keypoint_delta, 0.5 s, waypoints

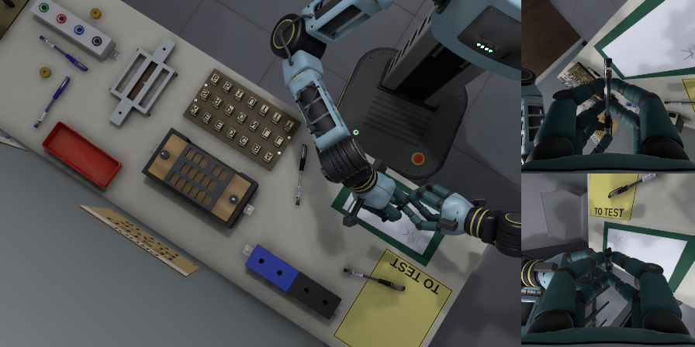R 265 1017 43, 57 74 -36, -67 67 32, 3, tips 18 -10 130, 19 10 130, -19 5 130, -19 -5 130. L 322 1061 60, -67 67 32, 12 52 -84, 3, tips 19 9 130, 19 -10 130, -19 -10 130, -19 9 130. Base. Camera 1186, -1 99 11, 100 1 0

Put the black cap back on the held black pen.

R499500500508492497494506503t500495500i500505500m500505500r500495500 L500501500501498504502502497t500488494i501524485m501522488r501479489
